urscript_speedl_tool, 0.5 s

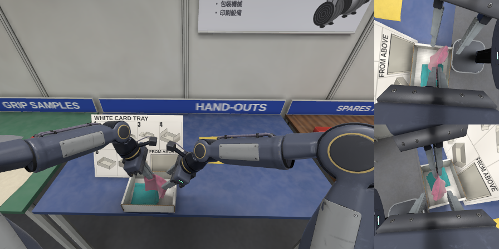R -70 548 388, -60 79 12, 19 -1 98, 54. L -141 549 407, 34 94 0, 1 -1 -100, 3. Base. Camera 1512, 0 61 80, 100 0 0

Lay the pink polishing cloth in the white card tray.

speedl(in_tool([-0.018, -0.009, 0.011, -0.12, 0.32, 0.17]), a=5) # right
rq_move(130) # right
speedl(in_tool([0.001, 0.000, 0.000, 0.00, 0.00, 0.00]), a=5) # left
rq_move(253) # left
set_base([0.000, 0.000, 0.000])
